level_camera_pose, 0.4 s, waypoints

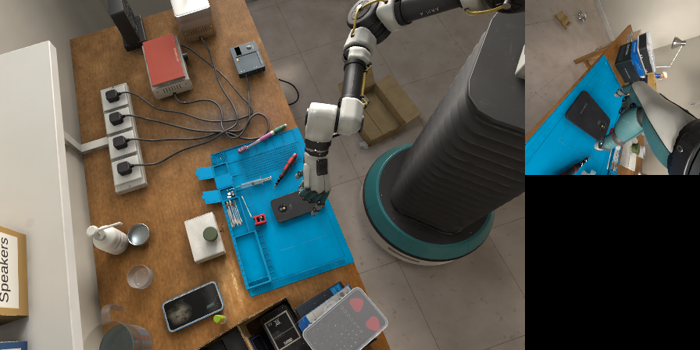R 42 916 335, -44 88 -17, 34 -1 -94, 70, tips 16 -11 123, 15 104 124, 6 43 74, -10 40 66, -21 39 60. Camera 991, -8 92 40, 100 8 0
R510729334456588483534499406070t500500500i500500500m500500500r500500500l500500500

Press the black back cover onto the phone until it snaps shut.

R514717335456588483534499406072t498499501i500502500l500500499
